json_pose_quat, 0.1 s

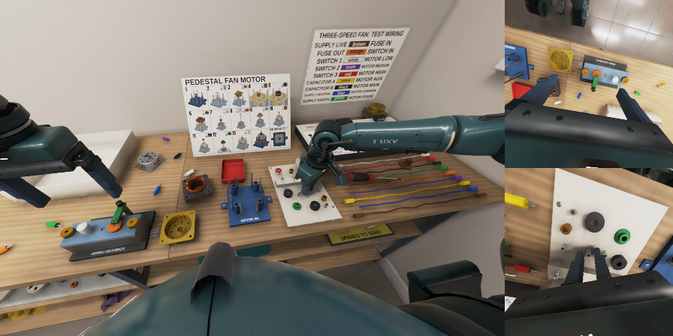R 417 -249 31, 0 0 -100, -48 88 0, 20. L 334 260 230, 0 0 -100, 0 100 0, 110. Base. Head -10 45. Camera 110 -13 472, 70 -12 -71, -17 -99 0
{"right": {"position": [0.417, -0.249, 0.031], "rotation": [0.000, -0.247, 0.969, -0.002], "gripper": 0.020}, "left": {"position": [0.334, 0.260, 0.230], "rotation": [0.002, 0.002, 1.000, -0.002], "gripper": 0.110}, "base": [0.000, 0.000, 0.000], "head": [-0.166, 0.785]}

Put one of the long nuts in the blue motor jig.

{"right": {"position": [0.417, -0.249, 0.029], "rotation": [0.000, -0.248, 0.969, -0.003]}, "left": {"position": [0.333, 0.260, 0.230]}, "head": [-0.165, 0.785]}
